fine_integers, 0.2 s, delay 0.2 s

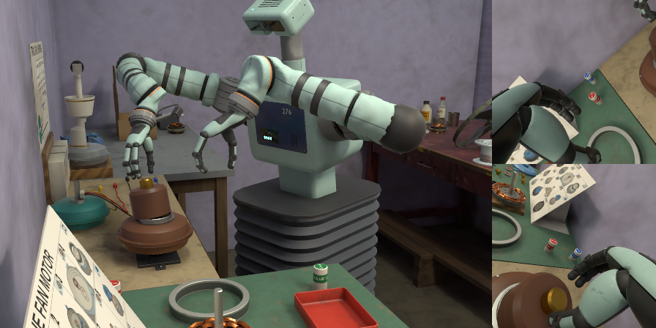R 503 -68 208, -4 19 -98, 91 40 4, 45, tips 13 11 104, 18 68 105, 3 68 105. L 490 183 266, -1 0 -100, -95 31 1, 46, tips 13 -10 105, 20 -68 105, 5 -69 105. Base. Camera 1165 979 527, -67 -70 -24, -72 69 0
50338,-6844,20819,-16323,-25144,-2113,4468,1263,1071,10435,1779,6794,10538,305,6804,10505,48953,18275,26606,18435,-25392,-74,4648,1290,-969,10482,2001,-6847,10549,518,-6908,10527,0,0,0

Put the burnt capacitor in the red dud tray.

50260,-6528,18503,-16284,-25114,-2214,4439,1270,1055,10436,1776,6807,10537,308,6812,10501,48961,18323,26598,18435,-25390,-72,4672,1296,-892,10476,1998,-6829,10546,515,-6927,10530,13,-13,-5
